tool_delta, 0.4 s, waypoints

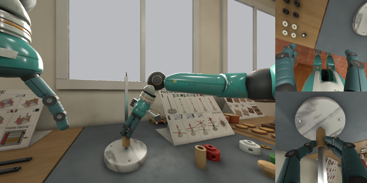R -40 164 371, -48 87 11, -23 -1 -97, 21, tips 0 -20 144, 12 16 145, -12 20 146. L -212 62 144, 1 100 0, 86 0 51, 126, tips 0 75 145, 12 -74 147, -12 -74 147. Base. Head -31 0. Camera 254, 0 0 100, 100 0 0

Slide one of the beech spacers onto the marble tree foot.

R509501515500500500485t500516494i500491497m500484494 L500500500 B500500500
